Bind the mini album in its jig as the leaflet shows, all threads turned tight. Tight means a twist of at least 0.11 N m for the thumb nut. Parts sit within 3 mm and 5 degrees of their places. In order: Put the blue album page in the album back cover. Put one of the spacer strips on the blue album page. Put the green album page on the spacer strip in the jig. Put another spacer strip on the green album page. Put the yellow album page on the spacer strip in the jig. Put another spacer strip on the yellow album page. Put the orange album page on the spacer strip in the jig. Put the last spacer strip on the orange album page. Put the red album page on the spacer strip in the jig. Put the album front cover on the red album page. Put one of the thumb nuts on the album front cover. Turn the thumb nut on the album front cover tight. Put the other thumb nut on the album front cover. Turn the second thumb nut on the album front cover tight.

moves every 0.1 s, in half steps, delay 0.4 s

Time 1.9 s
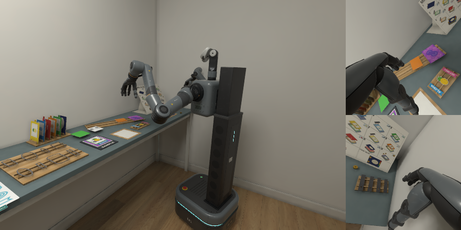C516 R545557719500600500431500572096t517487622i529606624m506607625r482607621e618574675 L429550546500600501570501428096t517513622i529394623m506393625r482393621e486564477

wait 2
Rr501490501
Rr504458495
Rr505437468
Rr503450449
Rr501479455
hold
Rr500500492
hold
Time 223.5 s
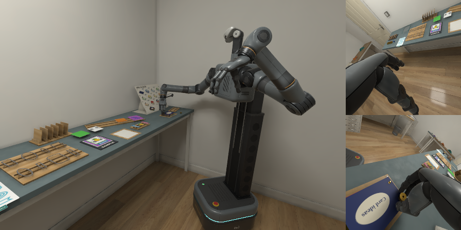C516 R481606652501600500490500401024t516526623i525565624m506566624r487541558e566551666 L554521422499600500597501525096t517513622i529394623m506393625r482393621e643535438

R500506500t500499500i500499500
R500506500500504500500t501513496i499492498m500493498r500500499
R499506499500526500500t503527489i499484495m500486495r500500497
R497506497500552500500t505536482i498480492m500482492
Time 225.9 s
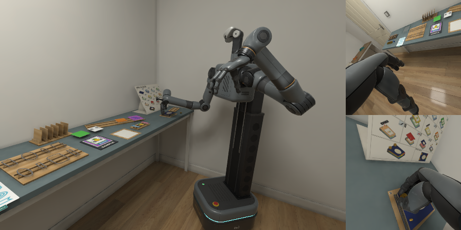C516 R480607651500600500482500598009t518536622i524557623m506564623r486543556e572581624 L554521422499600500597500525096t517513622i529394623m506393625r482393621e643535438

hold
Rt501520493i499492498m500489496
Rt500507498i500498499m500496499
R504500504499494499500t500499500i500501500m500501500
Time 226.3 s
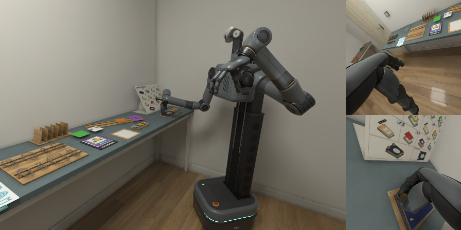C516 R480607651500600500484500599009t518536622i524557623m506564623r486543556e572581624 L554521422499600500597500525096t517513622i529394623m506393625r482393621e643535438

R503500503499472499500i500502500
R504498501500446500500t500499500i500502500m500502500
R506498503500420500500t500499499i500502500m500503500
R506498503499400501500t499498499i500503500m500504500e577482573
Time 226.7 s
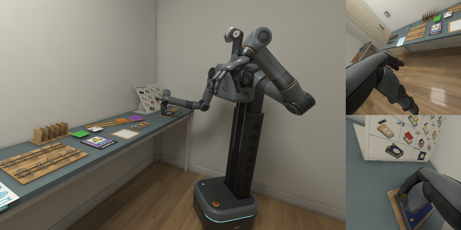C516 R480607651500600500484500599010t518535623i524557624m506564624r486543556e572581624 L554521422499600500597500525096t517513622i529394623m506393625r482393621e642535438

R504498501499392501500t498498499i500503500m500502500
R504498501499392501500i500503500m500499500
R501498501497392503500m500497500
R500498500497390503500i500500499
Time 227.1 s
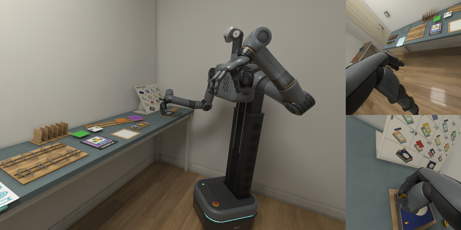C516 R480607651501600500450500587015t519532623i525560624m506566624r486543556e580580631 L554521422500600500597500525096t517513622i529394623m506393625r482393621e642535437

R500498497497390503500t500501500i500499500
R500498500497390503500 L500500500
R500498500497392503500
R500498500497394503500e437452539
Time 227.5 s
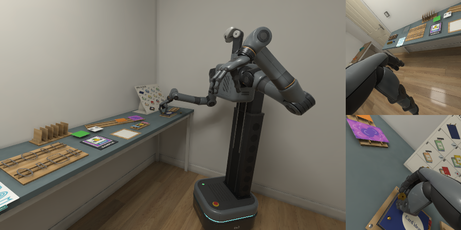C516 R481607652502600500401502516020t518529622i525564624m506566624r486543556e593569653 L554521422499600500597501525096t517513622i529394623m506393625r482393621e642535438

R499498501499392501500
R499496501499394501500
R497496500497408503500
R497496500496428501500
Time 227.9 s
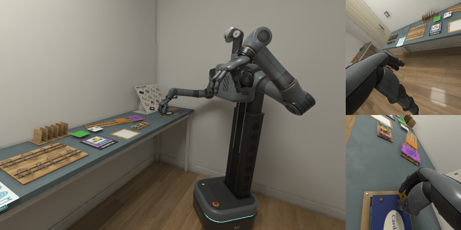C516 R481607651501600501420501440018t518530622i525563624m506565623r486543556e585555667 L555521422499600500597501525096t517513622i529394623m506393625r482393621e642535438

R499496499497458500500
hold
Rt500501500
hold
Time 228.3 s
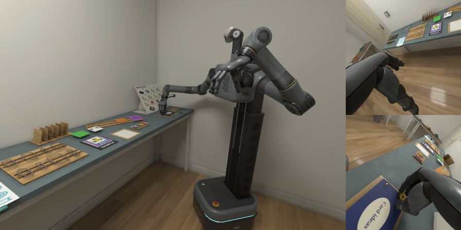C516 R481606652501600501472501404018t518530622i525563624m506565624r486543556e571551668 L554521422499600500597501525096t517513622i529394623m506393625r482393621e643535438

R500500500t499497501i500500501m500499501r500498511
R500502500i500498501m500497501
R500504500i500497501m500496501
R500504500t499500500i500499500m500500499r500500502
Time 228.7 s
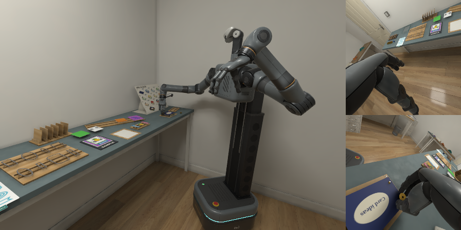C516 R481606651501600499490499401019t518529622i525563624m506565624r486543556e566550667 L555521422499600500597501525096t517513622i529394623m506393625r482393621e642535438

R500504500t501515496i499493497m500495497r500500499
R501506501t503530489i499486494m500488494r500500497
R501506501500504500500t505537483i498481492m500483492 L499500501
R500504500500526500500t505534484r500500497
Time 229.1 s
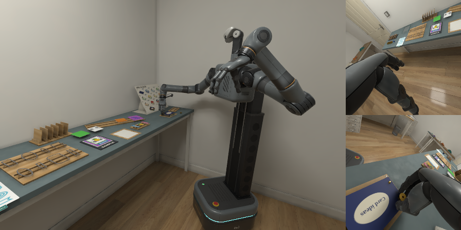C516 R481606651501600499490499401019t517527623i525562625m506562625r487541567e566550667 L554521422499600500597501525096t517513622i529394623m506393625r482393621e642535438

R499504499501554499500t505534484i498481492m500483492r500500497
R499504499501580499500r500500497
R499504501500598500500t504532485i499484493r500500497
R499506501500606500500t503531486i499485494m500484493r500500497e588528491
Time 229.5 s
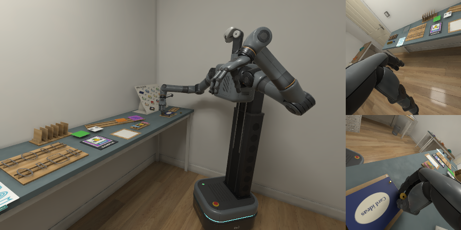C516 R481607652501600500486500401012t517533622i525560624m506561623r487541564e568550667 L555521422499600500597501525096t517513622i529394623m506393625r482393621e642535438

R497506503500608500500t503527488i499488495m500485493
R497506503500608500500t502522492i499490497m500487495r500501497e561550459
R497504503501610499500t502520493i499491497m500488495
R499504501501610499500e518576419
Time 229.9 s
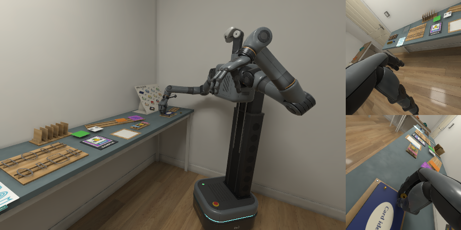C516 R481607651501600500439501421010t518534622i525558623m506562623r487541561e580553668 L555521422499600500597501525096t517513622i529394623m506393625r482393621e642535438

R497506500503608500500t501518494i499492497m500490496r500501499
R499504501503608500500t501519493m500489496
R499504501501610499500t502521492i499490496m500488495
R500504503501608499500t502522491
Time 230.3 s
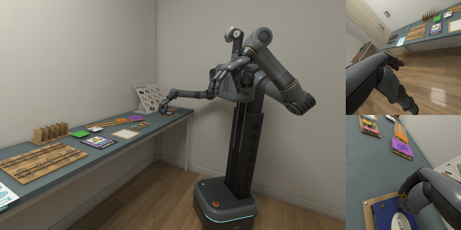C516 R481607651501600499401501488011t517533622i525559624m506562623r487542557e593563660 L555521422499600500597501525096t517513622i529394623m506393625r482393621e643535438

R500504503501606499500t502525491i499488496m500485494
R501504501501590499500t503527489m500484493e430512440
R501504501501572499500i499488496
R503504500501542499500t502525490i499489496m500485493
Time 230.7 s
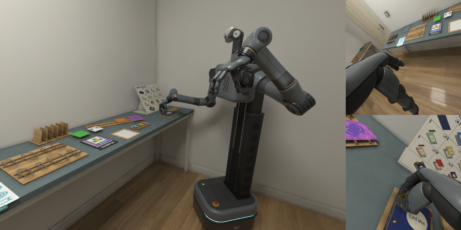C516 R480607651500600499422501562011t517533622i525559624m506562624r486543556e588577641 L555521422499600500597501525096t517513622i529394623m506393625r482393621e642535438

Rt502523492i499491497m500487495
Rt502521492i499492497m500488495
Rt502519493i499493497
Rt501514496i500495498m500491497
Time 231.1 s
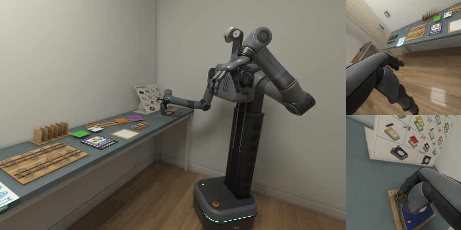C516 R480607651500600500480500598010t517533623i524557624m506562624r486543556e573580627 L554521422499600500597501525096t517513622i529394623m506393625r482393621e642535438

Rt500505499i500498499m500497499
R503502500499496499500t500499500i500500501m500501500
R504500501499474499500i500501500
R504500501499448499500t500499500i500501500m500502500
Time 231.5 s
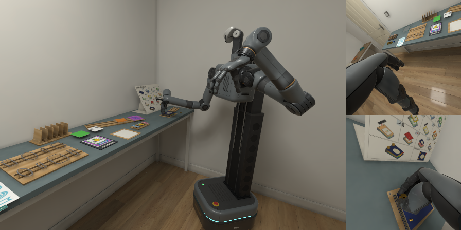C516 R480607651500600500483500599011t517533623i524558624m506562624r486543556e572580626 L554521422499600500597501525096t517513622i529394623m506393625r482393621e642535438

R504500501500420500500t500498500i500502500m500502500e567490558
R506498503499402501500t499496500i501506500m500505500r500499502
R506498503499394501500t499496500i501507500r500499505
R503500500499390501500i501507500m500501500r500499505e560454587
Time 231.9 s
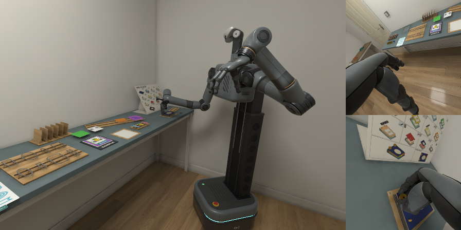C516 R480606651500600500475500597015t517531623i525560625m506563624r486543556e574580628 L554521422499600500597500525096t517513622i529394623m506393625r482393621e642535438

R500498500499392501500t500499500i500503500r500499506
R500498500497394503500r500499505
R500500503497392503500i500499500r500499504
R500500503499392501500e475424577
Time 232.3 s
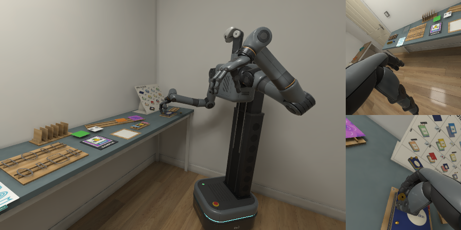C516 R481606652501600500421501561023t517527623i525565624m506568624r487542558e588577641 L555521422499600500597501525096t517513622i529394623m506393625r482393621e642535438

R500500503497394500500m500501500r500500501
R497498503496394501500r500500501e434454533
R496498501497392503500
R496498499497394503500
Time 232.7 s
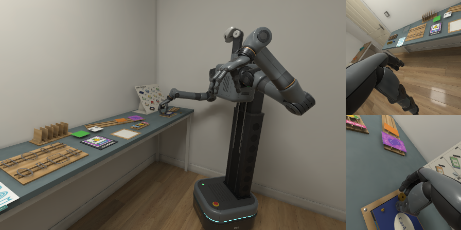C516 R481606652501600501403501475025t517526623i525568624m506567624r487540566e591559664 L555521422499600500597501525096t517513622i529394623m506393625r482393621e642535438

R499498499497408500500
R499498499497430500500
R500498500500460500500
R500498500
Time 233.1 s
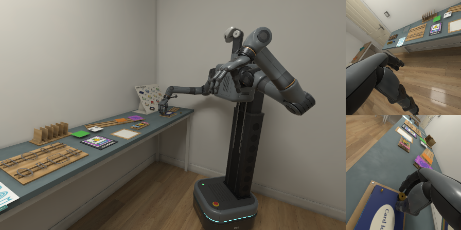C516 R480606652500600501449501414025t517526623i525568624m506568624r487540567e575551669 L554521422499600500597501525096t517513622i529394623m506393625r482393621e643535438

R500498500500498500500
hold
Rt500502500i500498500m500498500
R500502500t500504500i500496500m500496500
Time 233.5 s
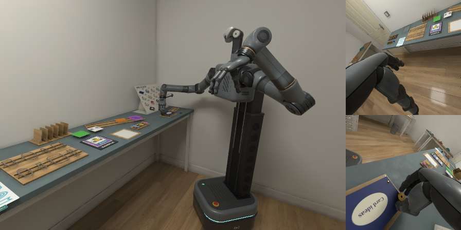C516 R480606651500600500489500401025t517526623i525568624m506568624r487540567e566549667 L554521422499600500597500525096t517513622i529394623m506393625r482393621e643535438

R500504500t500504500i500496500
R501506501t500504500i500496500m500496500
Rt500504500i500498500m500496500
R500506500t501512496i499493498m500495498r500500499
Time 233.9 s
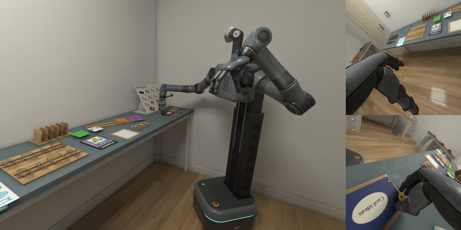C516 R480606652500600500490500401025t517526623i525567624m506567624r487540567e565549667 L554521422499600500597501525096t517513622i529394623m506393625r482393621e643535438

R500506500500504500500t503526490i499486495m500490495r500500497
R500506500500526500500t505535483i498481492m500486492
R500506500500554500500t505532485m500488494r500500497
R501506499500580500500t506532484r500500497
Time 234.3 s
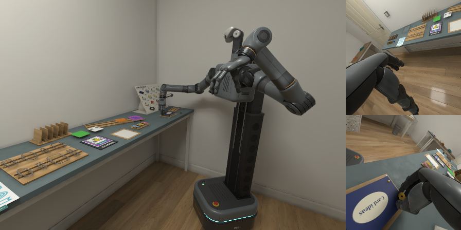C516 R480606652500600500490500401017t517530624i525564625m506562624r487540567e565549667 L555521422499600500597501525096t517513622i529394623m506393625r482393621e643535438

R503506500501598499500t506531485r500500497
R503506500500606497500t505527488i499484494m500491496r500500497
R501506499500608500500t505525489r500500497e579534483
R501506499500608500500t505524490i499485494m500492496
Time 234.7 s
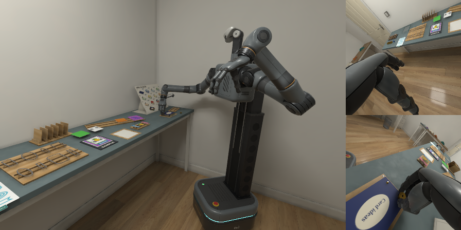C516 R480607652500600500463500407011t516534622i525563624m506559622r487540563e575551669 L554521422499600500597501525096t517513622i529394623m506393625r482393621e643535438

R500504497499608501500t505523491i499485495r500501498e545570438
R500504497500608500500t504522491m500492497
R500504497503608500500m500493497r500501499
R497504497503610500500i499485495r500501499
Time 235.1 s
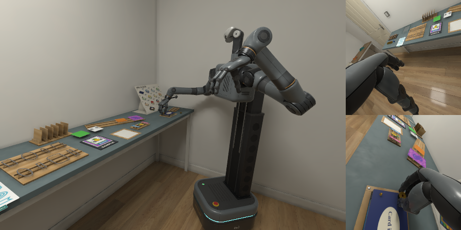C516 R481607652501600500409502459011t516534622i525563624m506559622r487540559e591557666 L555521422499600500597501525096t517513622i529394623m506393625r482393621e642535438

R499504501501610499500t507522492i499487496m500490496r500501499
R500504506501610499500
R501504504503608497500t511524491r500501499
R501504501503592497500t507526490i499489496m500484494e428516439 L499498504
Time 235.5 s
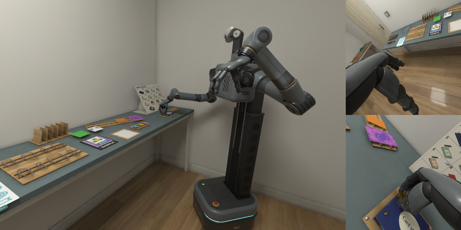C516 R481607651501600499407501536012t513534622i525562624m506562623r487541558e591572648 L555521422499600500597501525096t517513622i529394623m506393625r482393621e643535438

R500504500503572497500t504523491m500486495 L500500500
R501504499501540499500
R501504499t502522492m500488495
Rt502521492i499489497
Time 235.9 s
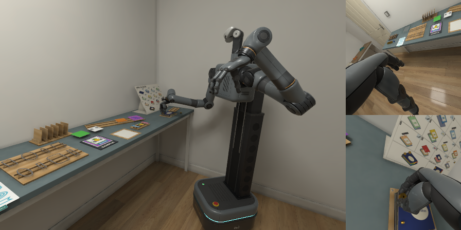C516 R481607651500600499459501591011t518534622i525560624m506562624r486543556e577579632 L555521422499600500597501525096t517513622i529394623m506393625r482393621e643535438

Rt501520493i499490497m500489495
Rt501515495i499493498m500492497
R500504500499502499500t500505499i500497499m500497499
R501502501499496499500t501500500i500501500m500501500
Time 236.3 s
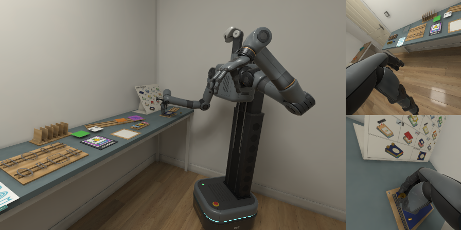C516 R481607651500600500483500598011t519533623i525560624m506561624r486543556e573580629 L554521422499600500597501525096t517513622i529394623m506393625r482393621e642535438

R503500500499474499500t500499500
R503500500500446500500t500499500i500502500m500502500
R501498501499420501500t500498500i500502500m500502500
R501498501499402501500t500497500i500504500m500504500e574476573
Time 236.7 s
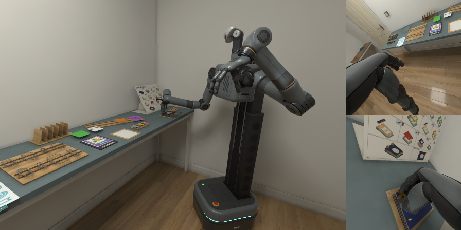C516 R481607651500600500482500598014t519532623i525561624m506562624r486543556e573580629 L554521422499600500597501525096t517513622i529394623m506393625r482393621e643535438

R501498501499394501500t500497500m500503500
R501498501499392501500t500498500
R501498501497392503500i500500499r500500501
R501500501497392503500t499499500i500499500r500499502
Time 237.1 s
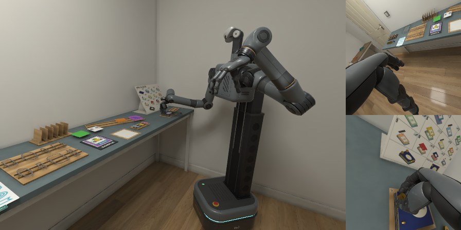C516 R481606651501600500441501581018t519530623i525564624m506564624r486543556e581579635 L554521422499600500597500525096t517513622i529394623m506393625r482393621e643535438

R499500501499394501500r500499503
R499500504499392501500i500500501r500499503
R499500504497392500500e452430557
R497500503497394500500
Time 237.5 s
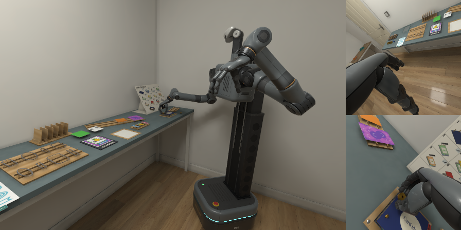C516 R481606651501600500400501505022t519527623i525566624m506567624r486543557e594565657 L555521422499600500597501525096t517513622i529394623m506393625r482393621e643535438

R497498500496392501500t499499500
R496498499496396501500
R496498499496410501500
R497498500499428501500
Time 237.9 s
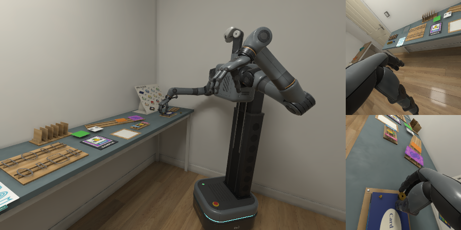C516 R481606652501600501420502440022t519527623i525566625m506566624r487542560e588553669 L555521422499600500597501525096t517513622i529394623m506393625r482393621e643535438

R500498500500460500500
R500498500
Ri500501500r500499502
Rr500499504
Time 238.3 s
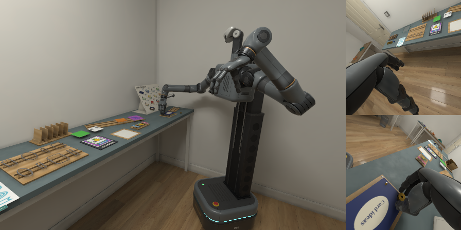C516 R480606652500600500484500401023t518527623i525566625m506567624r487542560e567547669 L554521422499600500597501525096t517513622i529394623m506393625r482393621e643535438

R500500500500500500500t499502500i500496500m500498500r500499506
R500502500t499504500i499494500m500495500
R500504500
R500504500t500503500i500499499m500496500r500500501
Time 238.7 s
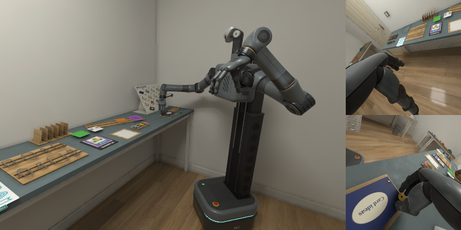C516 R480606652500600500490500401023t518527623i525566625m506567624r487541561e565547668 L555521422499600500597501525096t517513622i529394623m506393625r482393621e643535438

R500504500t500506499i500495498m500498499
R500506500t502521493i499487496m500492496r500500498
R500506500500504500500t504533486i498480493m500486493r500500497
R500506500500526500500t504532486r500500497
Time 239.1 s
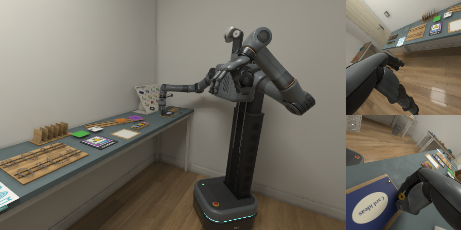C516 R480606651500600500490500401017t517529623i525563625m506562624r487540566e565547668 L555521422499600500597501525096t517513622i529394623m506393625r482393621e643535438

R501506501500554500500t505532486i498479492r500500497
R503506500500580500500t506529487i498482493m500490495r500500497
R503506500500598497500t507525490i499484494m500492496r500500497
R503506500500606497500t506518494i499488496m500495498r500500497e589518501
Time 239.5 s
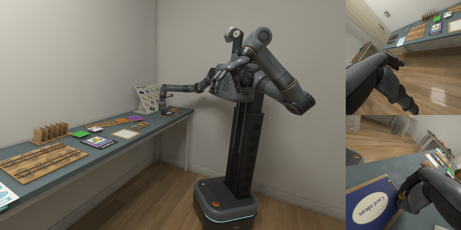C516 R480606652500600500482500402011t515532623i525561625m506558622r487540564e567548668 L554521422499600500597501525096t517513622i529394623m506393625r482393621e643535438

R503506500500610500500t506513496i499490497m500497499
R503506497500608500500t505512497m500498500r500501497e566550464
R503506497500608500500t504512497i499490497
R501506496500608500500t503513496i499489497m500497499
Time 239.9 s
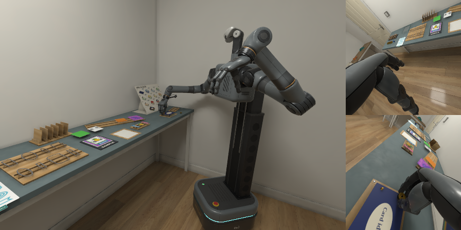C516 R480606652502600500432501427011t515532623i525561625m506558623r487540560e579549671 L555521422499600500597501525096t517513622i529394623m506393625r482393621e643535438

R501506496503608500500t504514496r500501499
R500506497503608500500t504515495i499488496m500496498
R500506500501610499500t506516495m500494497r500501499
R501506501501610499500m500492497
